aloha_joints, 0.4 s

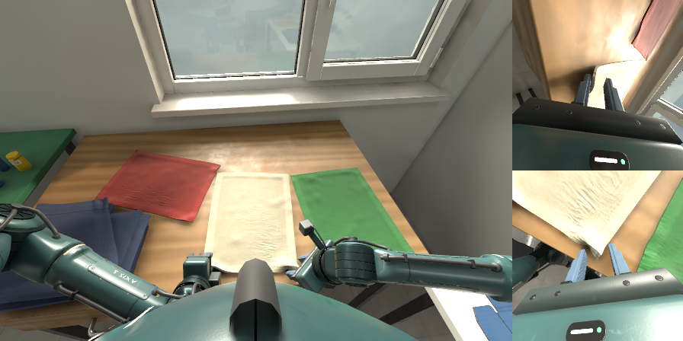R joints 42 50 -89 126 27 -60 -140, 323 -104 781, 30 31 -90, 72 -70 0, 40. L joints 58 33 -123 127 -7 -93 27, 330 119 793, 72 1 -69, 69 1 72, 24. Torso joints 419. Base. Head 0 46. Camera 110 0 1349, 70 0 -72, 0 -100 0
[1.004, 0.580, -2.141, 2.214, -0.120, -1.623, 0.477, 0.22, 0.729, 0.872, -1.550, 2.195, 0.473, -1.041, -2.451, 0.36, 0.419, 0.000, 0.000, 0.000, -0.001, 0.799]

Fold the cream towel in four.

[1.005, 0.589, -2.145, 2.218, -0.125, -1.620, 0.477, 0.22, 0.726, 0.874, -1.547, 2.204, 0.466, -1.051, -2.438, 0.41, 0.419, 0.000, 0.000, 0.000, -0.001, 0.798]
